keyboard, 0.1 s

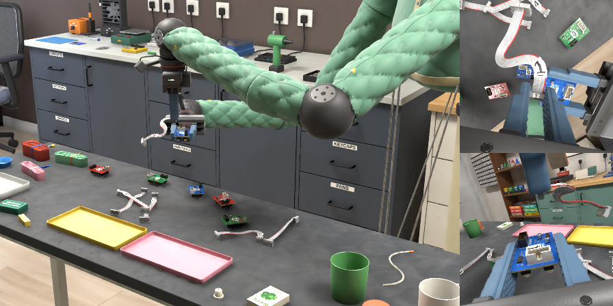R -131 562 1716, -1 0 -100, -100 0 1, 39. L -148 496 1690, 0 100 0, 0 0 100, 16. Camera 1521, 0 34 94, 100 0 0

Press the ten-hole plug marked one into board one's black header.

R> x10 L> d9 f4 w4 x16
